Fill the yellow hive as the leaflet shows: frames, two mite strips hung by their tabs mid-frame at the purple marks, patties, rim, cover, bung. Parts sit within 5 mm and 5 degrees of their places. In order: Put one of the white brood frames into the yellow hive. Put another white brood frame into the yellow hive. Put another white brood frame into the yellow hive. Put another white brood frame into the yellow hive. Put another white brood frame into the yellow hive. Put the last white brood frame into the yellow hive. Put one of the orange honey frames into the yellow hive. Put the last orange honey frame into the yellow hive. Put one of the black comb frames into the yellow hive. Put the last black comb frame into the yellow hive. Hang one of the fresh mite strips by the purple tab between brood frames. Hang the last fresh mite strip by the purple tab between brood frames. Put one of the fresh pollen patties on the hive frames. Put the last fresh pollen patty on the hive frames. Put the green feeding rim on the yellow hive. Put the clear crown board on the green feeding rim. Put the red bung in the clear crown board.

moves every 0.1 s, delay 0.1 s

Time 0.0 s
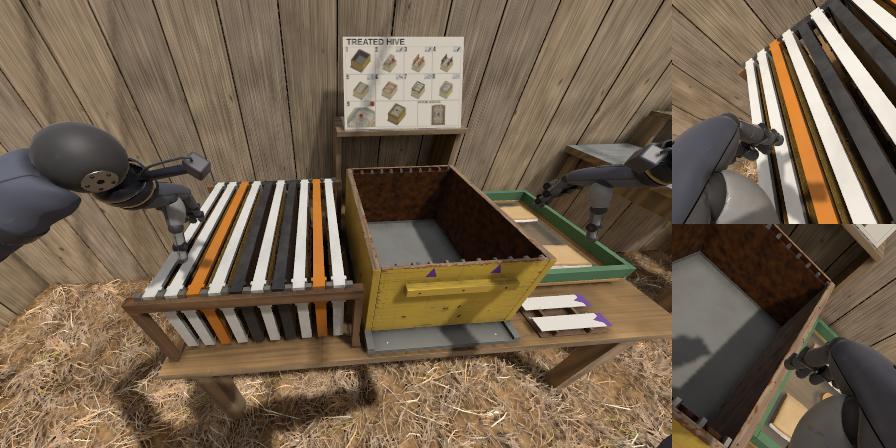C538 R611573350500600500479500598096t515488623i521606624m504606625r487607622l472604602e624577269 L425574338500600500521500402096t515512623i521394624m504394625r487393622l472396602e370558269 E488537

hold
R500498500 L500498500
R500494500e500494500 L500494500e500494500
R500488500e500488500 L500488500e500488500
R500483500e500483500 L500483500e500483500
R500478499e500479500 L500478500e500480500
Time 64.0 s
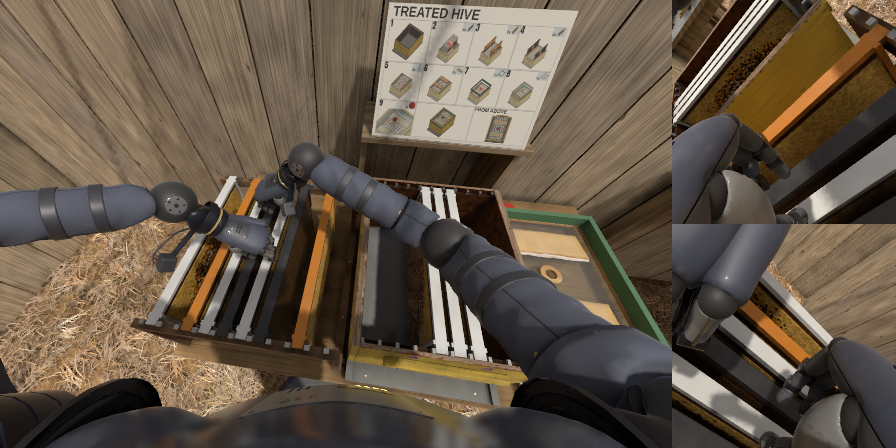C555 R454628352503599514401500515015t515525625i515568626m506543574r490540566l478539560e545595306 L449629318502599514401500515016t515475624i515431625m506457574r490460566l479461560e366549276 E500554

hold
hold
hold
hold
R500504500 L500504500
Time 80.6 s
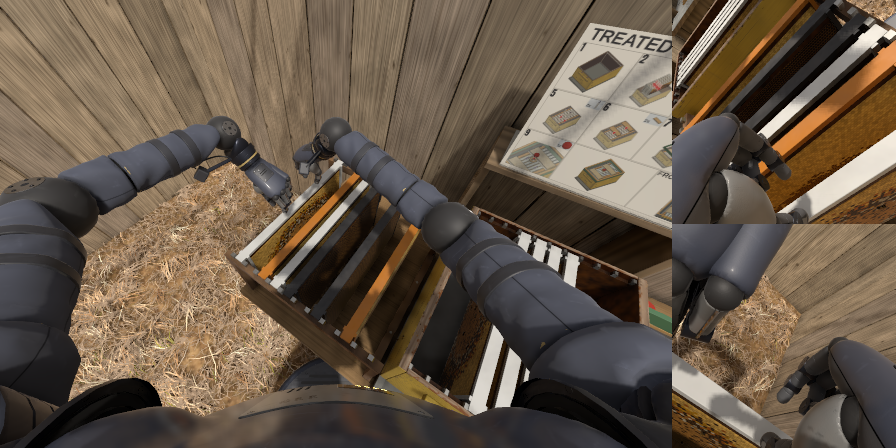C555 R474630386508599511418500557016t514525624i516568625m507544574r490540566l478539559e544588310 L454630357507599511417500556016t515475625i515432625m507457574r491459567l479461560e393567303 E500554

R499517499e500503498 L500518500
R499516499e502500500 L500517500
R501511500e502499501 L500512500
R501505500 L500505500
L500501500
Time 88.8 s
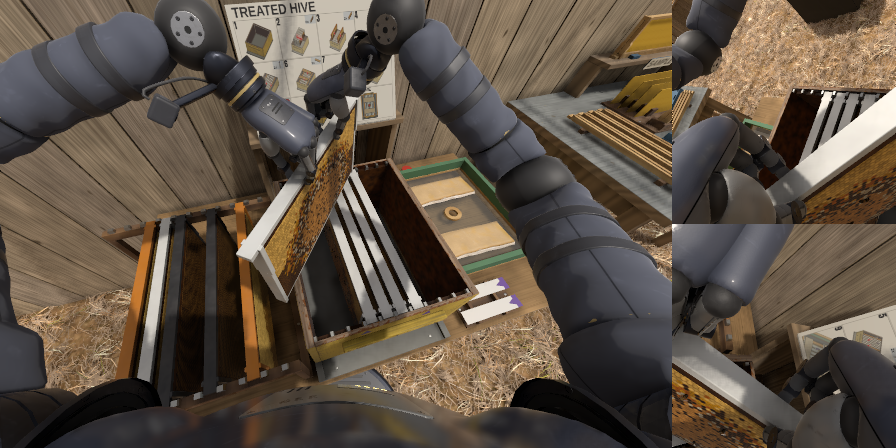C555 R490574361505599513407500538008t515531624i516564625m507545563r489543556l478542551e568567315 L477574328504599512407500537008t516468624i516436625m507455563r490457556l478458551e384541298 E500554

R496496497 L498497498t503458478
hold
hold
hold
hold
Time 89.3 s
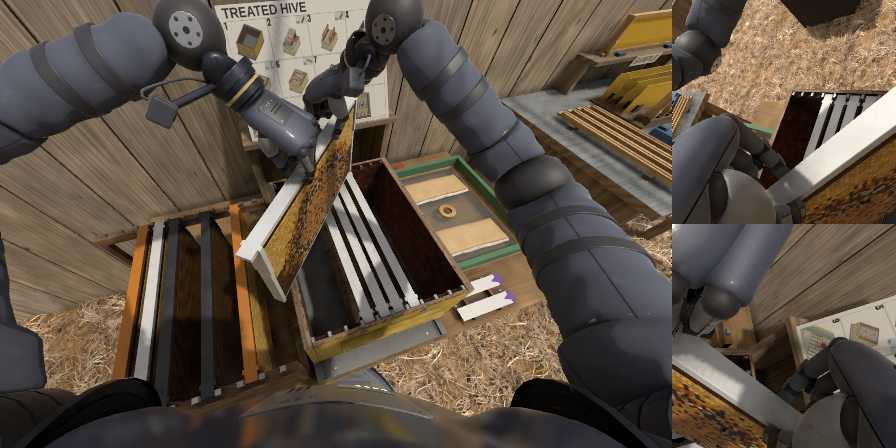C555 R489574361506599513407500537008t515531624i516564625m507545563r489543556l478542551e569567315 L477574328505599512407500536008t516469624i516436625m507455563r490457556l478458551e385541298 E500554

R503496499500499500500 L505497498500499500500
R506496500500497500500 L509497498500497500500
R511497501500494500500 L518497500500494500500
R516497503500491500500 L527497501500491500500
R523497504500488500500 L537497501501488500500
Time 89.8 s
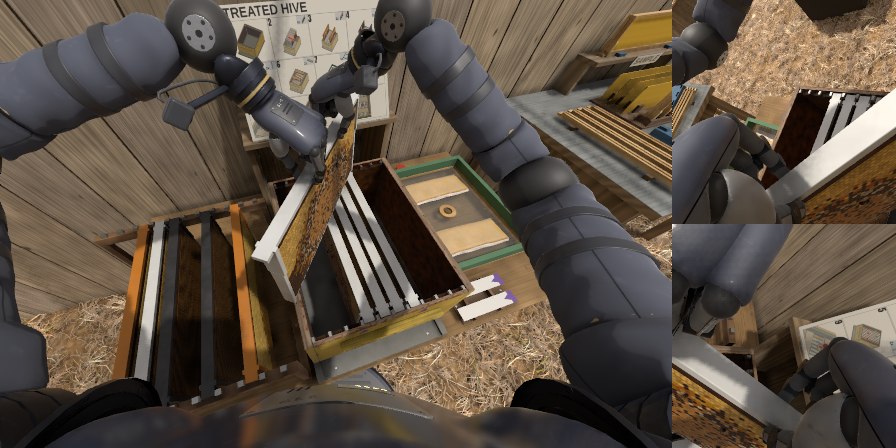C555 R493574362505599513405501531008t515531624i516564625m507545563r489543556l478542551e571567314 L482574328504599512405500530008t516469624i516436625m507455563r490457556l478458551e387540300 E500554

R527497505500486500500 L545498502501486500500e528485516
R530498505500484500500 L550498503501484500500e535481517
R531497505500483500500 L551498504501483500500e539480516
R531497505500483500500t508540479i509459476 L551498505501483500500e544481515
R530496504500483500500 L551497506501483500500e546480512
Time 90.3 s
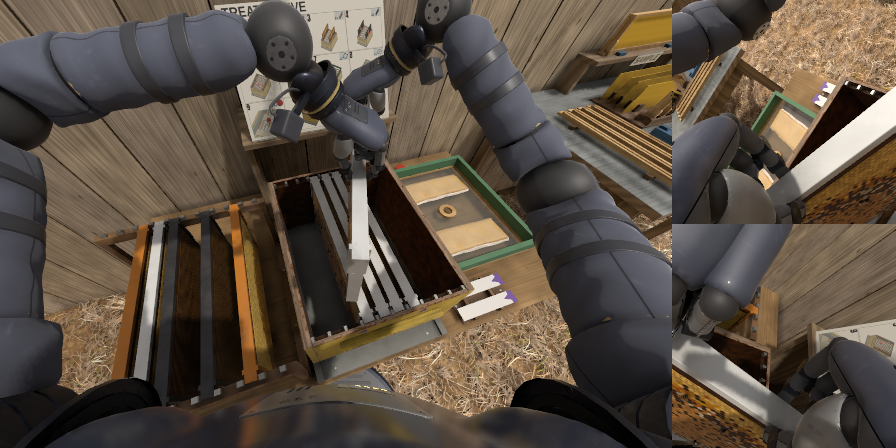C555 R507575366500599514400500504008t515531624i516564625m507545563r489543556l478542551e576567312 L507575331499599513400499503008t516468624i516436625m507455563r490457556l478458551e403532309 E500554

R529497503500484500500 L549497506501484499500e547481509
R528497502500485499500 L546498506501485499500e546483506
R524497501500487499500 L538498505501487500500e541487503
R518497500500490499500 L530497504501490500500e533491501
R511497499500493499500 L519497502501493499500e522494500
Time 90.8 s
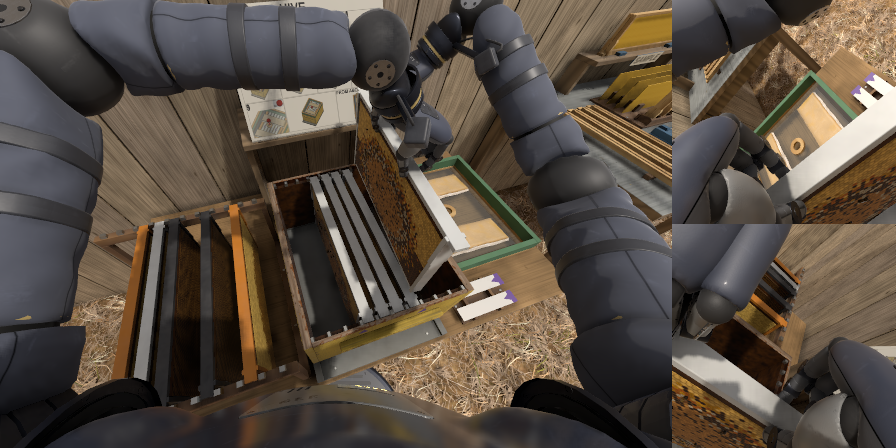C555 R522575369496599513403500476008t515531624i515564625m507545563r489543556l478542551e579565312 L530576335495599512403499476008t516468624i515436625m507455563r490457556l478458551e428524313 E500554

R506496498500496499500 L511496501501495499500e512495499
Le505497499
L500496499500500500500
hold
hold
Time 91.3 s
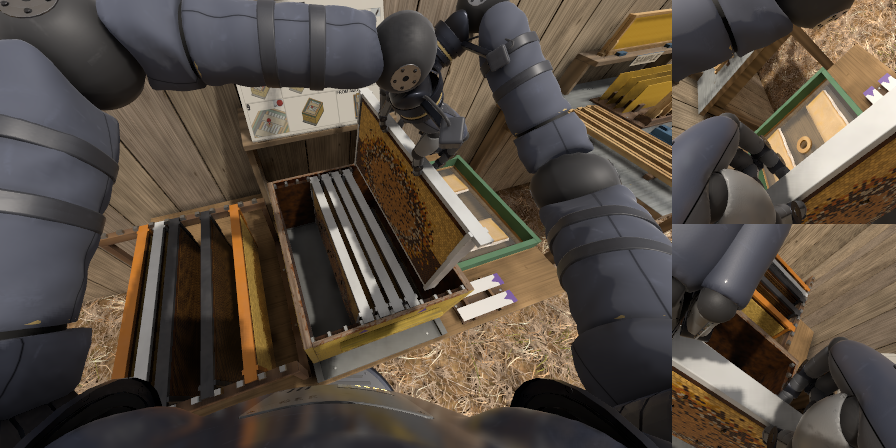C555 R524575369496599513404500471008t515531624i515564625m507545563r489543556l478542551e580564312 L535576336495599512405499470008t516469624i516436625m507455563r490457556l478458551e435522313 E500554

R500500497499501500500 L499500498
R500506497 L498505498500501500500
R499514497499501499500 L497514498
R499521497 L498521498
R499529497 L498529499e500513504
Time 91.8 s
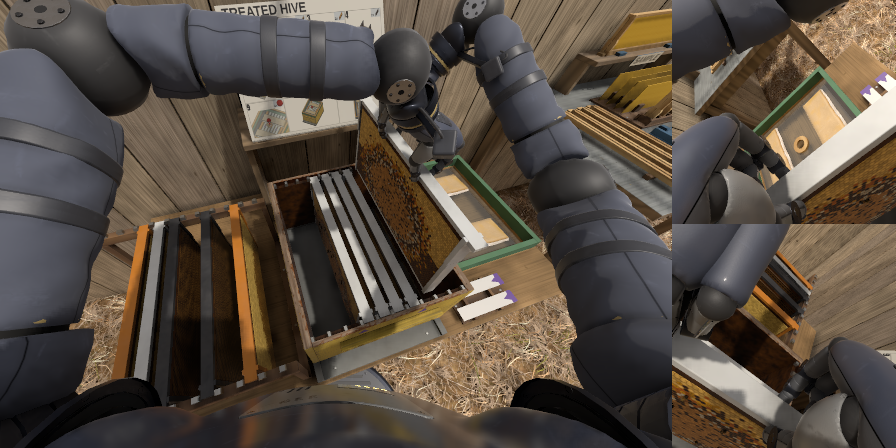C555 R524580369496599512404500471008t515531624i515564625m507545563r489543556l478542551e580566311 L535581336496599512404499471008t516469624i516436625m507455563r490457556l478458551e434524314 E500554

R499535497 L498535498e502517505
R499541497 L498541498e501519505
R499546497 L497546498e501522505
R498548497 L497548498e503525505
R498548497 L497548498e503526504
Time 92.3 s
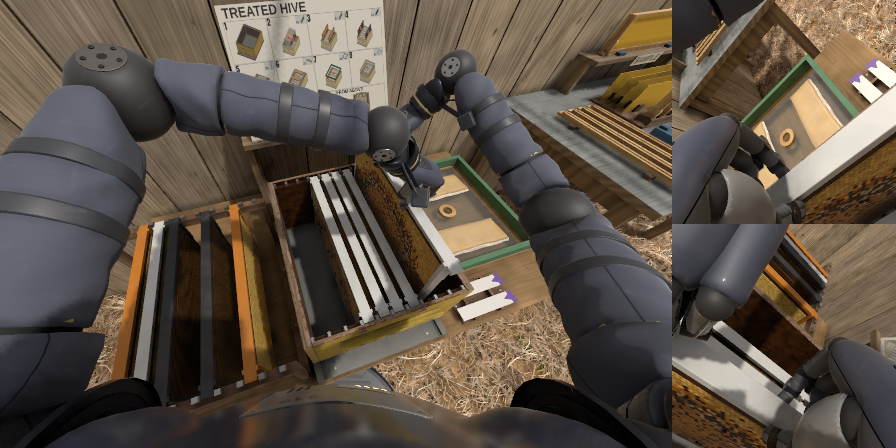C555 R524603369497599512404500471008t515531624i515564625m507545563r489543556l478542551e582577308 L534603335496599512404499471008t516469624i516436625m507455563r490457556l478458551e435534317 E500554

R498546497 L497546498e505529504
R498544497 L497544498e505529503
R498536497 L497536498e503524502
R499529496 L497529497e503519501
R499518497 L498517498e502511501
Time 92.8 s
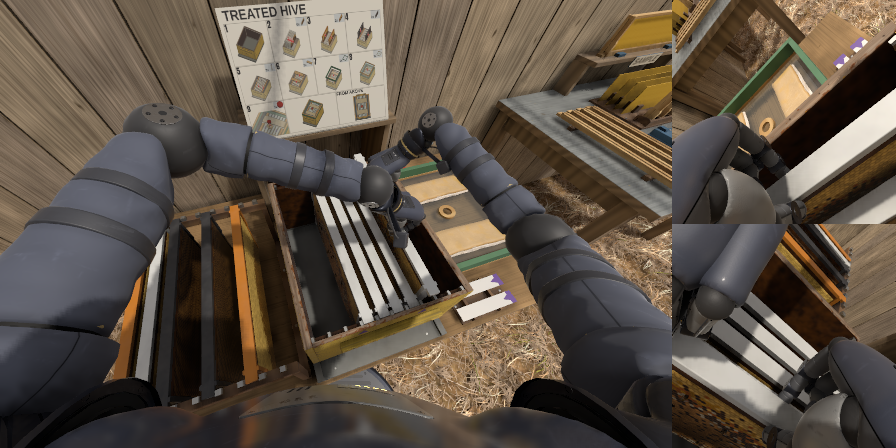C555 R524628369497599512404500472008t515531624i515564625m507545563r489543556l478542551e580588303 L534628335496599512404499471008t516468624i516436625m507455563r490457556l478458551e437550318 E500554

R499510497 L498510498e501508499
R499501498 L499502499500500500500e501504500
Lt502459478i508544474
R499497497
hold
